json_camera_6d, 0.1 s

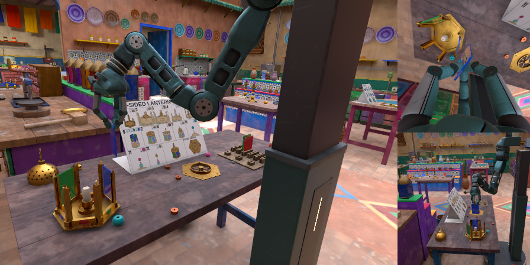R -260 -27 719, -7 96 27, 86 -8 51, 2, tips 0 -11 152, 7 4 151, -7 4 151. Base. Camera 466, 6 -96 -29
{"arm": {"position": [-0.260, -0.027, 0.719], "rotation": [-0.507, -0.269, 0.819, 0.859, -0.075, 0.507], "gripper": 0.002, "thumb": [0.000, -0.011, 0.152], "index": [0.007, 0.004, 0.151], "middle": [-0.007, 0.004, 0.151]}, "base": [0.000, 0.000, 0.000]}

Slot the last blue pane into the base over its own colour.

{"arm": {"position": [-0.299, -0.018, 0.680], "rotation": [-0.594, -0.255, 0.763, 0.800, -0.095, 0.592], "gripper": 0.000, "thumb": [0.000, 0.004, 0.144], "index": [-0.002, -0.008, 0.143], "middle": [0.000, -0.008, 0.145]}, "base": [0.000, 0.000, 0.000]}
